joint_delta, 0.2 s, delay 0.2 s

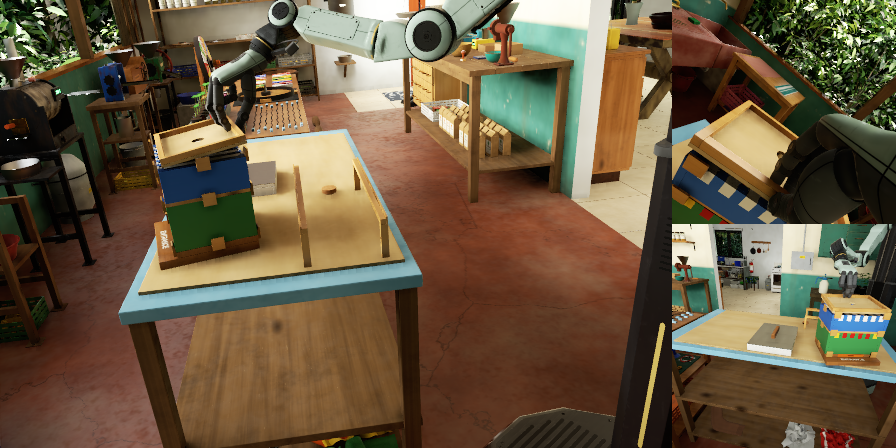R joints -24 46 58 34 -71 -48, 720 421 1134, 5 16 -99, 34 92 17, 6, tips 19 43 148, 30 68 150, 8 69 149, -14 51 68. Torso joints 836. Base. Camera -383 1007 1403, 72 -56 -40, -64 -76 -8

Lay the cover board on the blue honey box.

R497501476517533483494t503526489i497484493m499486493r500500500 B500500500
